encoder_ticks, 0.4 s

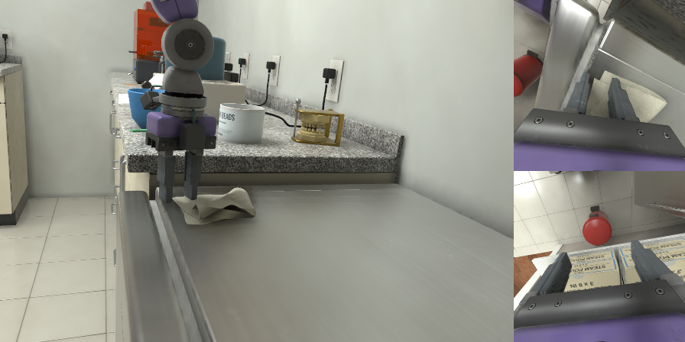R joints -36 39 -2 79 -16 74 40, 451 53 1071, 0 0 -100, 0 100 0, 94. L joints 66 7 -20 132 2 22 -71, 58 490 868, 0 -1 -100, -28 96 -1, 31. Torso joints 204. Camera 673 379 1082, -90 35 -26, 34 94 10
1642,2488,2020,2951,1870,2889,2498,94,2799,2130,1824,3545,2072,2299,1244,31,204

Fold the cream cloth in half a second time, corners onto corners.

1642,2488,2020,2950,1870,2890,2498,94,2808,2139,1827,3530,2083,2306,1229,13,204
